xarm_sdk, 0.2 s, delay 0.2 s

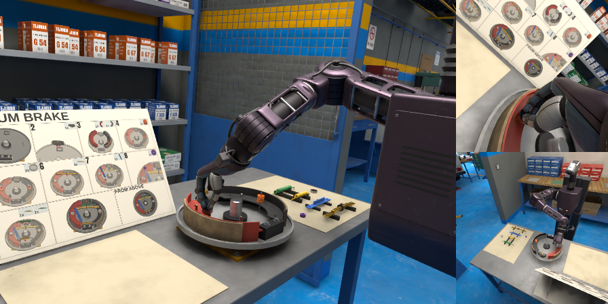R 457 112 94, 0 0 -100, 99 16 0, 1, tips 13 33 103, 19 47 104, 5 48 104, -8 34 55, -18 33 50. Base. Camera -137 550 378, 76 -61 -22, -61 -79 8
arm.set_servo_cartesian([457.5, 112.1, 94.3, 179.9, 0.1, 99.3])
arm.set_gripper_position(13)
arm.move_thumb(12.7, 33.5, 103.3)
arm.move_index(19.2, 47.1, 104.4)
arm.move_middle(5.0, 47.6, 104.1)
arm.move_ring(-8.2, 33.6, 55.3)
arm.move_little(-18.1, 32.8, 50.1)
base.move(0.0, 0.0, 0.0)

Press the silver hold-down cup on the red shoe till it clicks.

arm.set_servo_cartesian([457.0, 111.4, 83.9, 180.2, 0.2, 99.3])
arm.set_gripper_position(138)
arm.move_thumb(12.8, 25.4, 105.5)
arm.move_index(20.1, 51.0, 106.4)
arm.move_middle(6.0, 51.6, 106.0)
arm.move_ring(-8.2, 33.6, 55.6)
arm.move_little(-18.0, 32.8, 50.5)
